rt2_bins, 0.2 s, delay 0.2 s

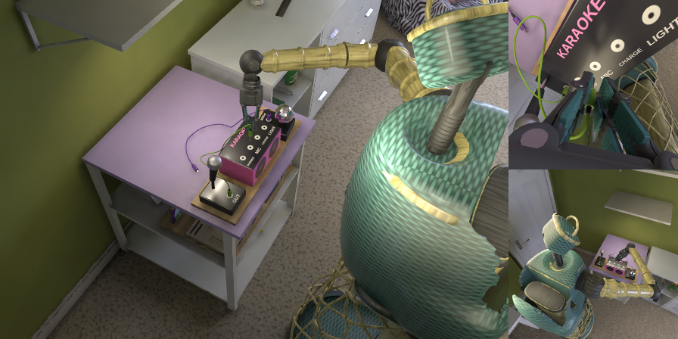R 660 -262 221, -21 36 -91, -88 -47 2, 13. Base. Camera 51 759 1496, 31 -53 -79, -85 -52 2

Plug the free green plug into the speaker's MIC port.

0 128 128 119 128 128 128 255 128 128 128
